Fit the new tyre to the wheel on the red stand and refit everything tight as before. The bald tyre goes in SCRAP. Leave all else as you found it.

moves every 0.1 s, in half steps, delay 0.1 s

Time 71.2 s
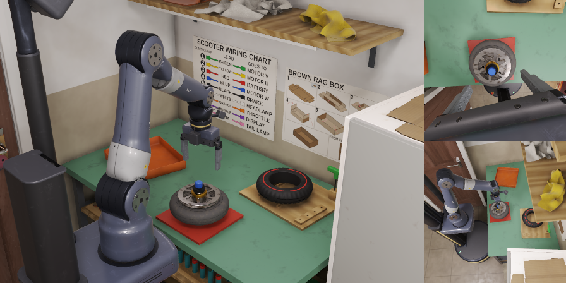C527 R490716627500600500586500449110e456603570

R499520504
hold
hold
hold
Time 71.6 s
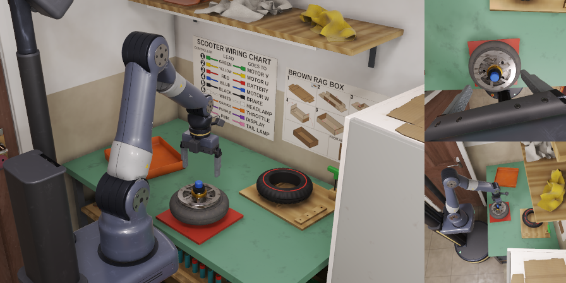C527 R489722629500600500587500450110e458605575

hold
hold
hold
R500498497
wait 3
R494512494500500500460
R490526493500500500460
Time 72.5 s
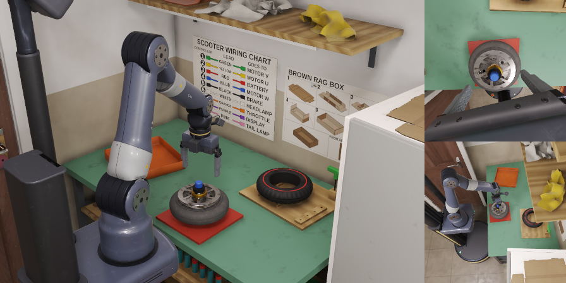C527 R489722628500600500587500450110e458605574

R492534494500500500460
R494536494500500500460
R497534497500500500460
R499530499500500500463
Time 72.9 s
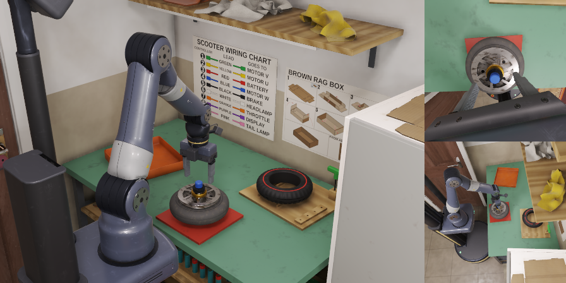C527 R487730627500600500587500450074e460606578

R500526497
R500522497
hold
R499502499
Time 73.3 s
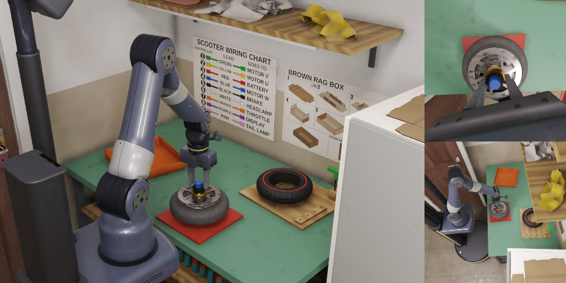C527 R487735627500600500587500450042e462609582

hold
hold
R501498499500500500460
R500498497500500500460
R500500497500500500460
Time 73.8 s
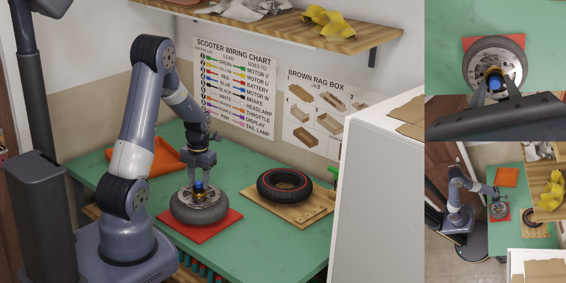C527 R487735627500600500587500450036e462609582

hold
R501500499
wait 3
R501492499
R501484499
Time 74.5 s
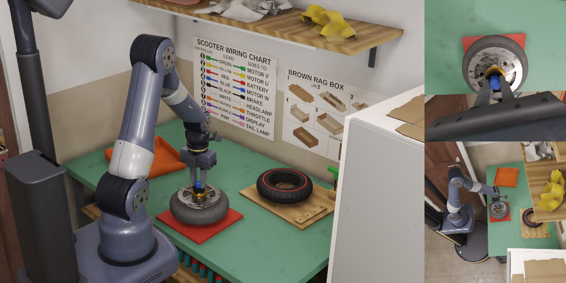C527 R487735627500600500587500450023e462609582

R501472499
R504468496
R518478490500502500500
R538494488500504500500
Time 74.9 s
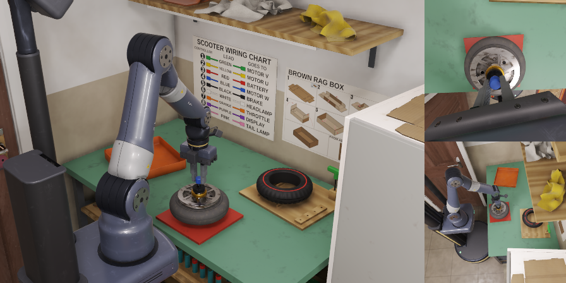C527 R487731627500600500587500450023e460607579

R565516481500510500500
R584534474500514500500
R594550470501522499500
R598558471500528497500
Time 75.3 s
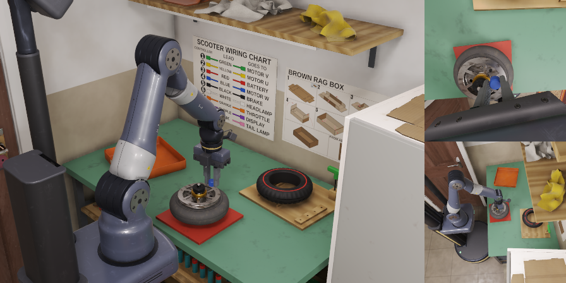C527 R500733623499600500583501444023e468609580

R598566471499530499500
R589572474501530499500
R574582478501524499500
R554584484500516497500
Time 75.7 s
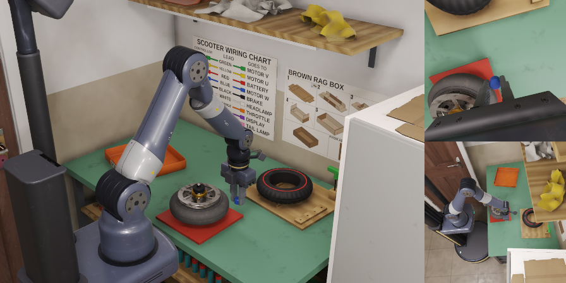C527 R521748618499600500569501428023e485619584

R530574490500510497500
R510560496
R500540500
R499526499500500500500
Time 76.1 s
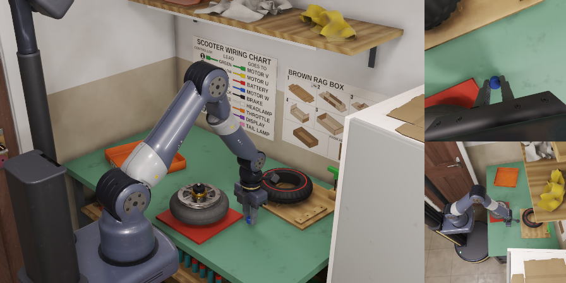C527 R528764615500600500563500422023e496631589

R499510499
R499502499
hold
hold
R500500500500500500521
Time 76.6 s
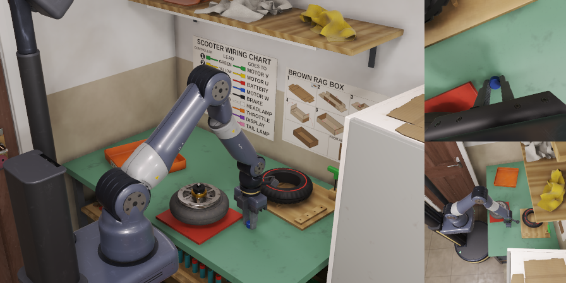C527 R528767615500600500563500422023e497633590

hold
hold
R500498497
hold
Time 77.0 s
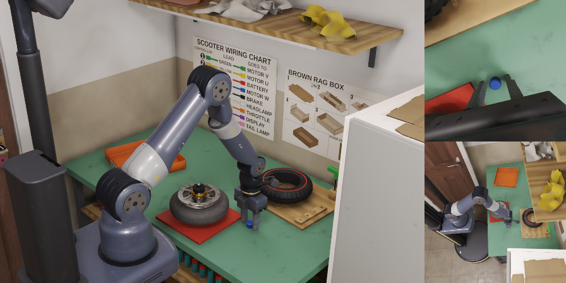C527 R528767615500600500563500422044e497633590

hold
R499498499
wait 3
R499480499500500500514
R499458499
R493432499500496500500
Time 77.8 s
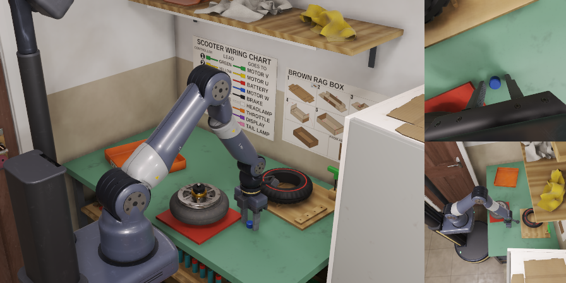C527 R528766615500600500563500422049e497632590

R483414503500490500500
R462406509500484500500
R439410515500478500500
R421422522500472500500
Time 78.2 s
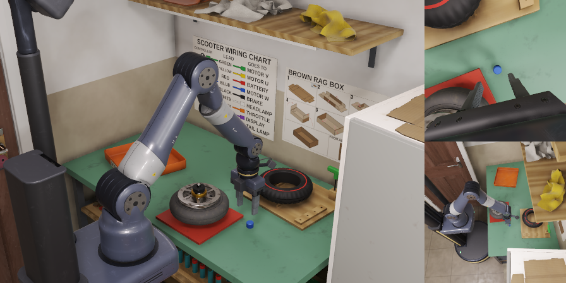C527 R524749616500600500568500427058e487620584

R408436526500470500500
R401450527500472500500
R398458527501476501500
R406470524500482503500
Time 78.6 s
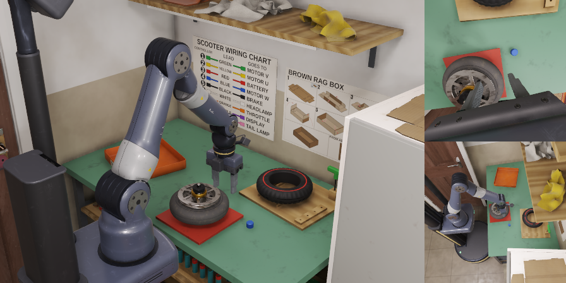C527 R505734622501600500582499443058e470610580

R421482522500488503500
R448500515
R470512507500498500500
R489512503500498500500
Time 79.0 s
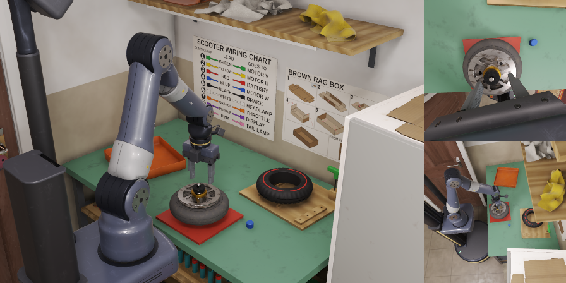C527 R488730627500600500587500451058e461607578

R497504500
hold
hold
R501514499
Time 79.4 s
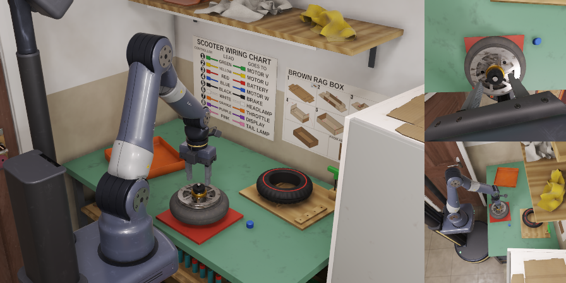C527 R487732627500600500587500452058e460607579

R501528499
R500532500
R499528499
R500520500
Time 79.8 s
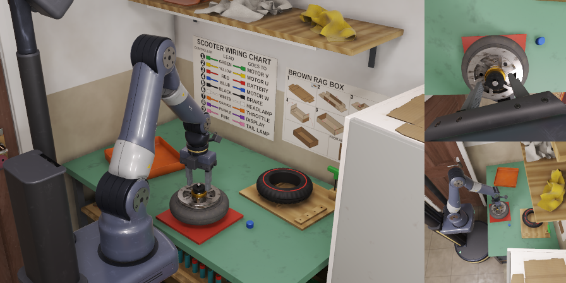C527 R487737627500600500587500451058e462609583

R501512499
hold
R500500497
hold
hold
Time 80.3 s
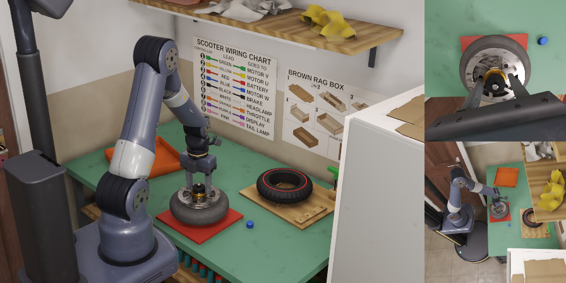C527 R487740627500600500587500451058e464611585

R499498499501500501460
R499500499501500501460
R501500499500500500460
R501500499500500500460
R500498497500500500490
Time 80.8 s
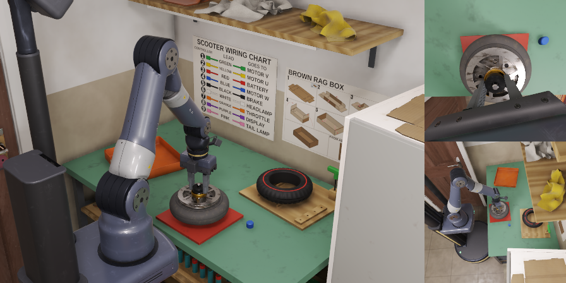C527 R487740627500600500587500452040e464611585

R500498497500500500490
R499498499500500500490
hold
hold
R501500499
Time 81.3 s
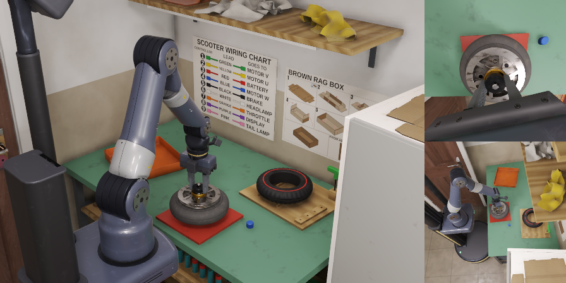C527 R487740627500600500587500452040e464610585

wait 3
R500480497
R500460497
R500448500
R499448504
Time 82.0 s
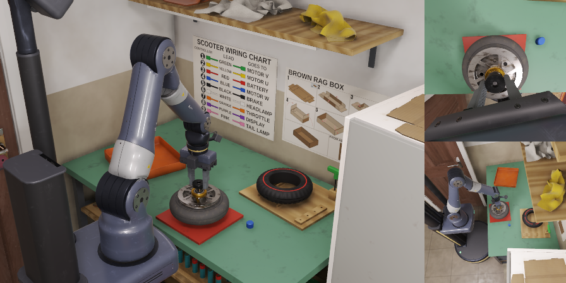C527 R487734627500600500587500452040e462609582

R494464523
R490490547500496500500
R485520571500492500500
R482542587500490500500
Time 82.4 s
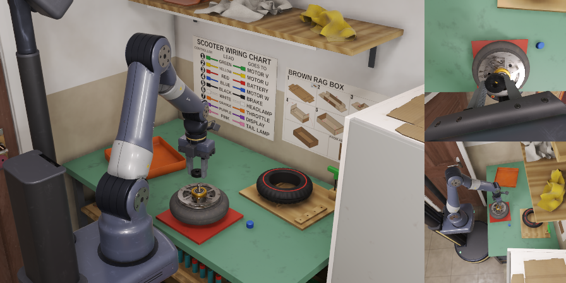C527 R485729635500600500588500453040e459608581

R479558596500486500500
R478568600501482501500
R479570596501482501500
R481570592503482500500
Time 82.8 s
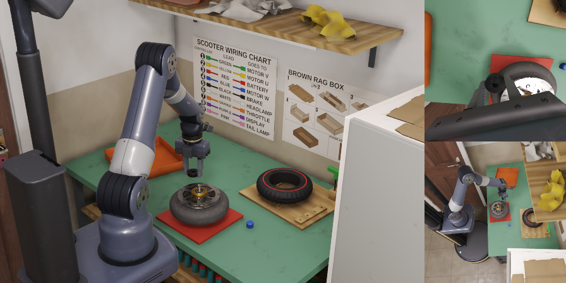C527 R481743656500600499593500463040e462619599

R481574583503486500500
R484576572503490500500
R491570545503494500500
R497558520
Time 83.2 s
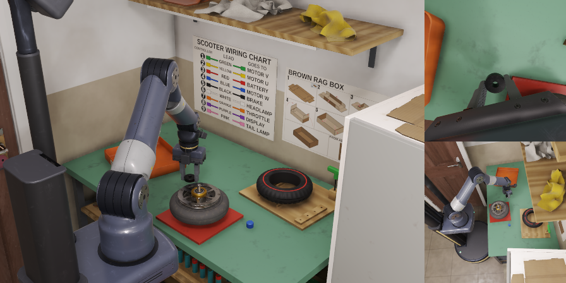C527 R477759673500600500596500472040e462635616

R499542504
R500526500500498500500
R500510497
hold
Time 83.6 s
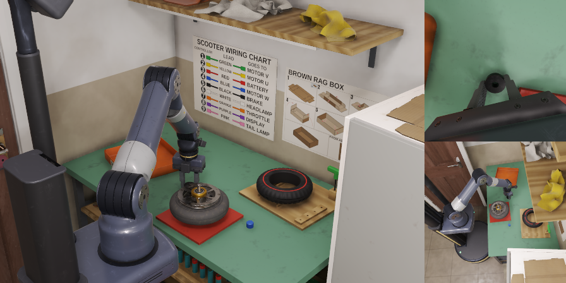C527 R477768674500600500596500474040e462643621

hold
hold
R501500499
R501502499
hold
R500502497
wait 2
R500500497500500500518
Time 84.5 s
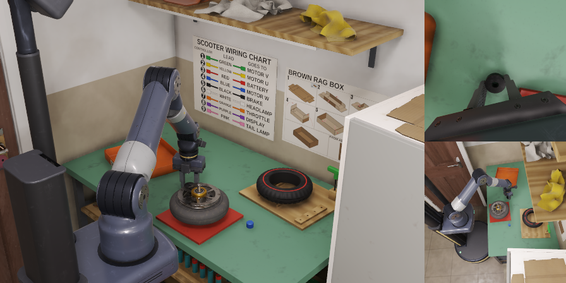C527 R477768674500600500596500474040e462643621

R500498500
hold
hold
hold
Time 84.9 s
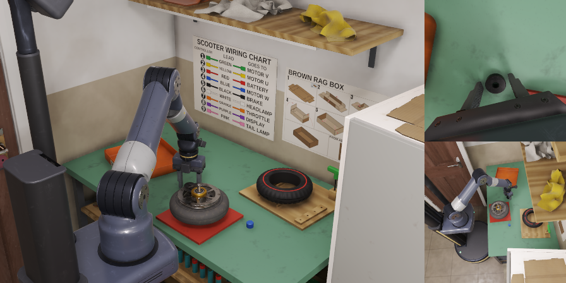C527 R477768675500600500596500474058e462643621

R500478497500500500504
R501456496500508500500
R503434492500546500500
R503424486500588500500
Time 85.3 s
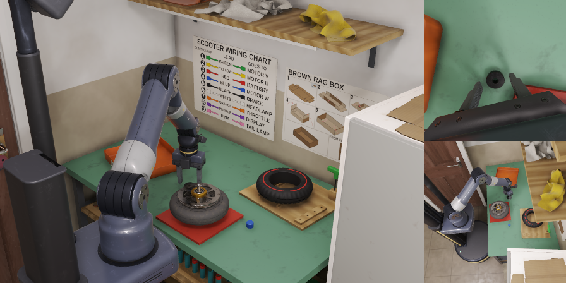C527 R477762674500600500594500467062e462640620

R505420476501608501500
R507422465501614501500
R510430453499614501500
R511438445499614501500
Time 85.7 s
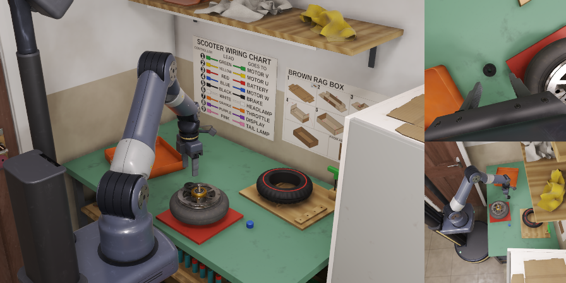C527 R478745669500600501542501409062e461629610

R512448435499612501500
R516454428500614500500
R516462425500612500500
R516468422499614501500
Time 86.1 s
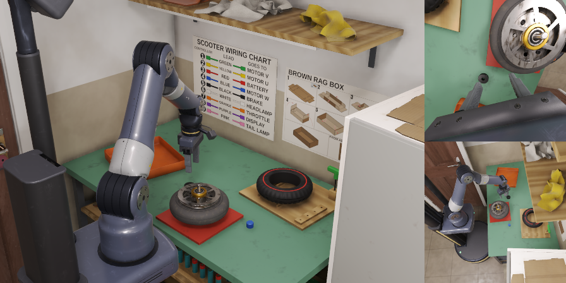C527 R481734655500600501459500409062e460618598

R516476420499614501500
R518484418500614500500
R518490418500612500500
R515498424499606501500
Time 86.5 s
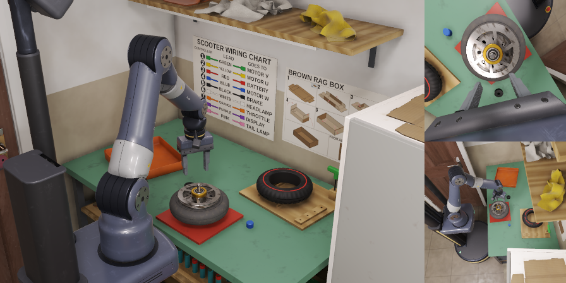C527 R485729638500600501404500470062e460610585

R511508442499584501500
R509516466500554500500
R504512484499528499500
R500504494
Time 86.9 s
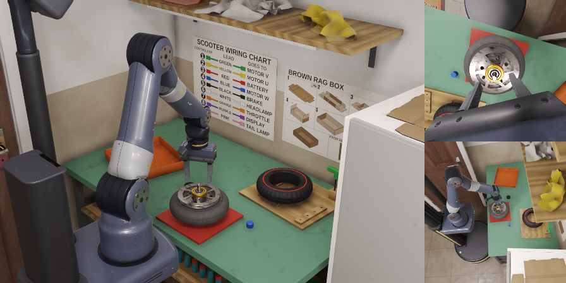C527 R487731627499600501403499525062e460607579

hold
hold
R501512499
R501526499
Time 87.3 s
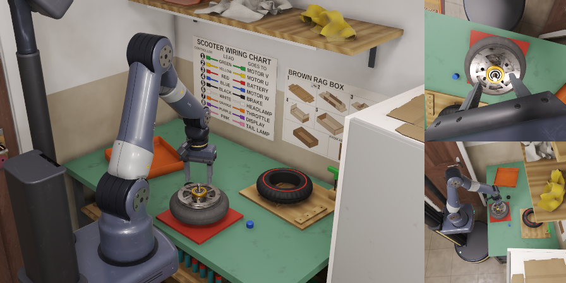C527 R487732627500600500404500526062e460607579

R500532497
R499534499
R500530500
R500524500
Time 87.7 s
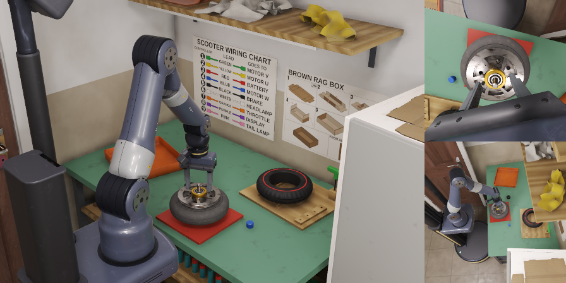C527 R487739627500600500403500526062e463610584

R500516497
R500510497
R501504499
hold
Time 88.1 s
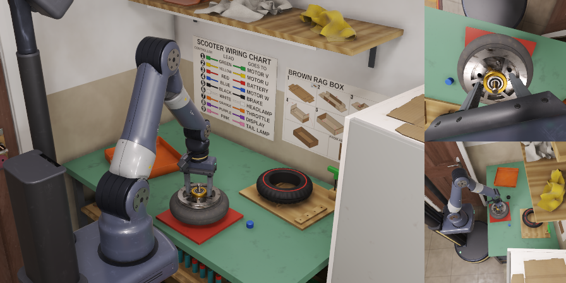C527 R487743627500600500403500526062e465612587

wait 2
R499498499500500500460
R499500499500500500460
R500500497501500501460
R500500497501500501460
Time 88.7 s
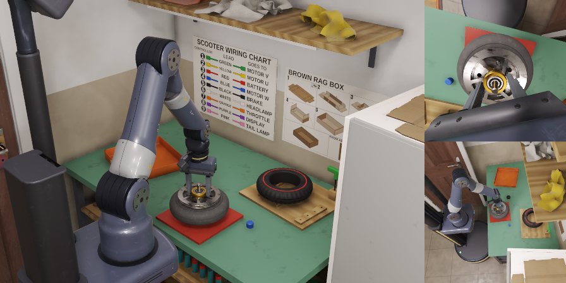C527 R487743627500600500403500526050e465612587

R499500499500500500490
R499500499500500500490
R500500497500474500490
R499500499500426500500
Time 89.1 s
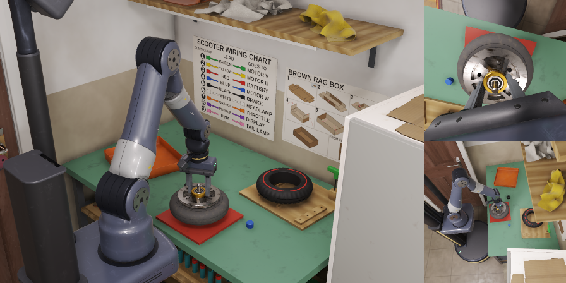C527 R487743627500600500403500526049e465612587

R499500499500392500500
R499500499500382500500
R499500499500384500500
R501500499500384500500
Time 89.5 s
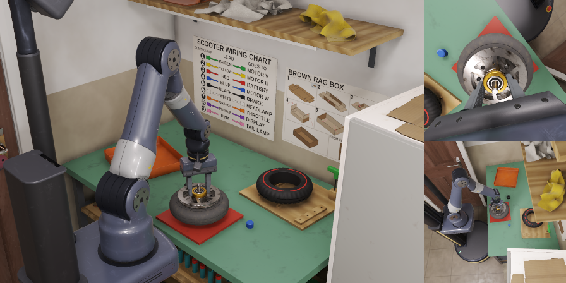C527 R487743627500600500409500458049e465612587

R501500499500384500500
R500500500501382499500
R500500500501380499500
R500500500501380499500
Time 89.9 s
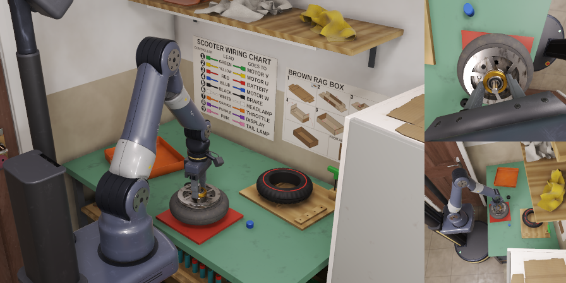C527 R487742627499600500474500404049e465612587

R500500500501382499500
R500500500501382499500
R500500500501382499500
R500500500500382500500
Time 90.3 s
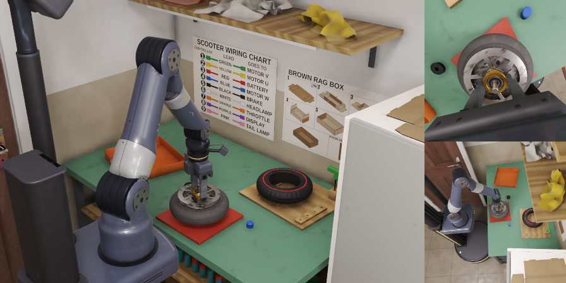C527 R487742627500600500558500419049e465612587

R500500500500384500500
R500500500501382499500
R500500500501382499500
R500500500500380500500
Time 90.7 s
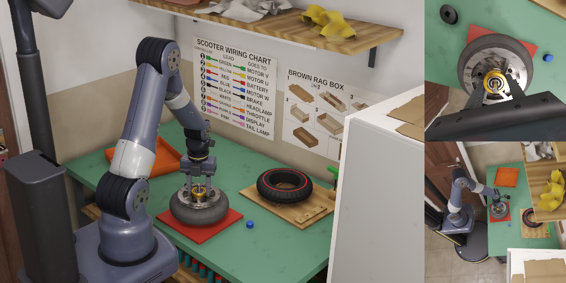C527 R487742627500600500600500493049e465612587

R500500500500382500500
R500500500501382499500
R500500500501382499500
R500500500501384499500
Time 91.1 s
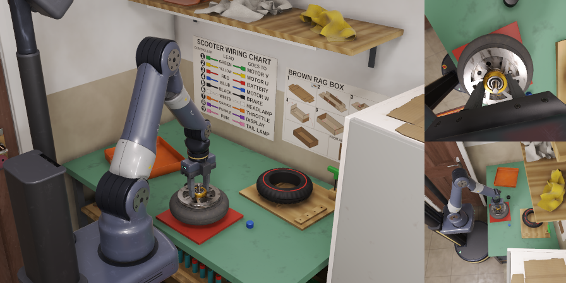C527 R487742627499600500567501574049e465612587

R500500500501382499500
R500500500501380499500
R500500500503382500500
R499500499503384500500
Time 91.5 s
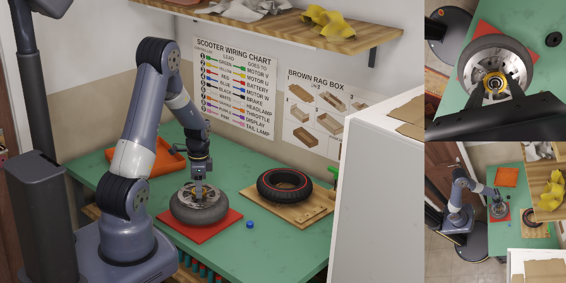C527 R487742627500600499485501599049e465612587

R499500499503408500500
R499500499501454501500
hold
hold
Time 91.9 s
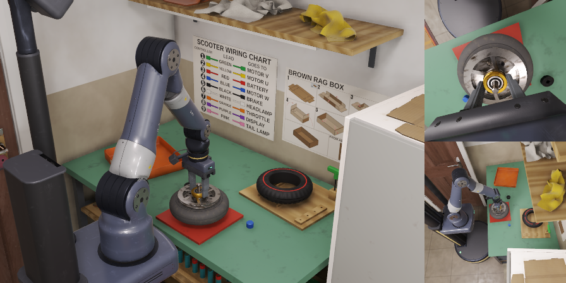C527 R487742627500600500430500571049e465612587

R499500499501500501510
R499500499501500501509
hold
R501498499
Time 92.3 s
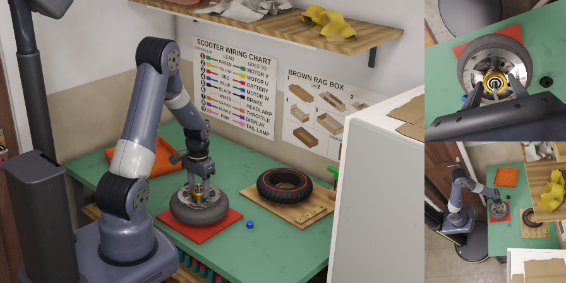C527 R487742627500600500429500571058e465612587

R501498499500508500500
R501498499500548500500
R499500499500590500500
R499500499500610500500
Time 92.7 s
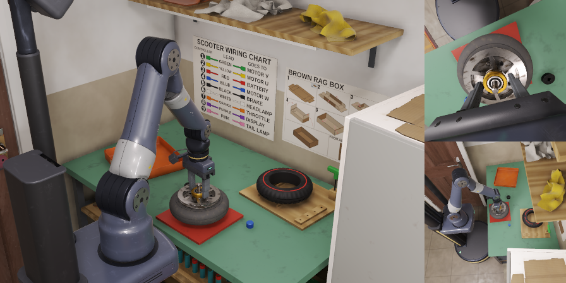C527 R487742627499600500441500581058e465612587

R500500497500614500500
R501498499500614500500
R501498499500614500500
R499500499501614501500
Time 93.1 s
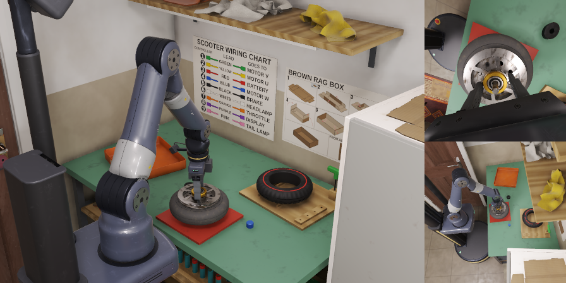C527 R487742627500600500521500598058e465612587

R499500499501614501500
R500498497499614501500
R501498499499614501500
R501500499500612500500
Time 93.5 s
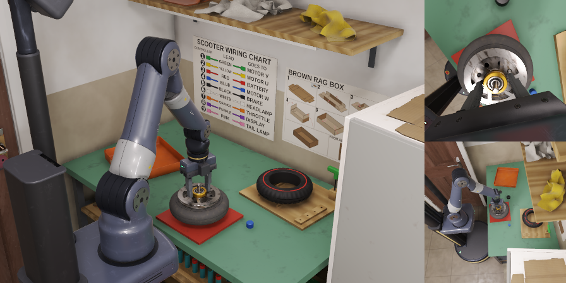C527 R487742627500600500588500548058e465612587

R501500499500614500500
R499500499501614501500
R499500499501614501500
R500498497500614500500
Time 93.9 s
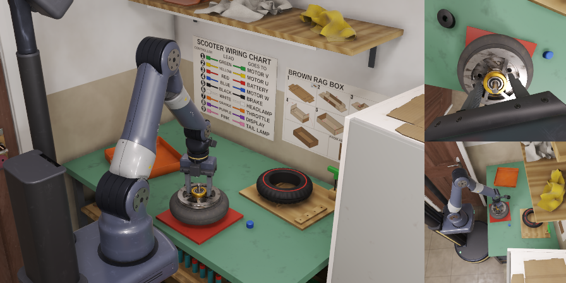C527 R487743627500600500594500466058e465612587

R500498497499614501500
R499500499500612500500
R501500499500614500500
R501498499501614501500
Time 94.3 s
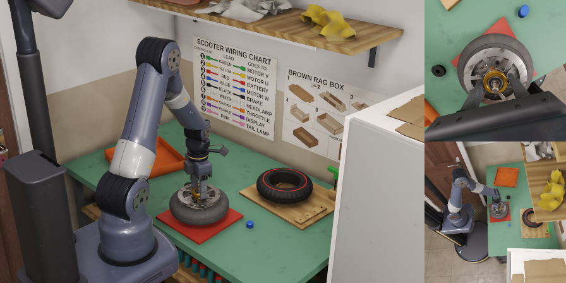C527 R487743627500600500535500406058e465612587

R500498497501614501500
R499500499500612500500
R499500499500604500500
R500500500500566500500
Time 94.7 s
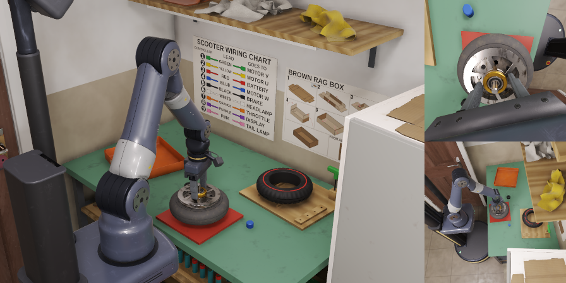C527 R487743627500600500452500412058e465612587

R501498499
hold
hold
R500500497500500500460
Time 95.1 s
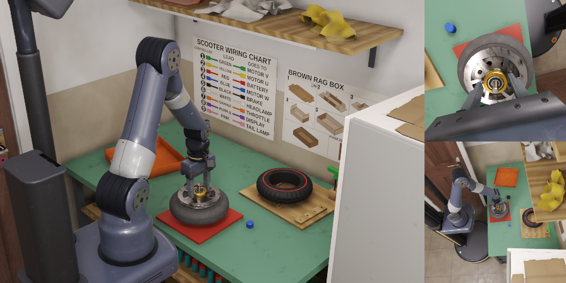C527 R487743627500600500429500430058e465612587

R499500499500500500460
R499500499500500500460
R500498500501500501460
R500498500501492501490
